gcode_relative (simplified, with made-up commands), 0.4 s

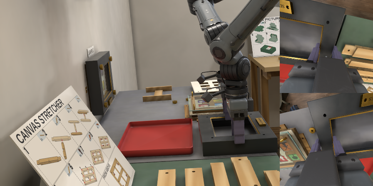R 288 102 929, 0 -1 -100, 0 100 -1, 44. L 287 344 929, 0 -1 -100, 0 100 -1, 44. Base. Camera 433 1526 1349, 11 -97 -22, -99 -9 -10

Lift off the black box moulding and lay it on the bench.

T1 G91 G1 X0.0 Y0.1 Z-1.1 A0.0 B0.1 C0.1 S59.7
T2 G91 G1 X0.0 Y-1.0 Z-0.2 A0.1 B0.1 C-0.1 S59.7
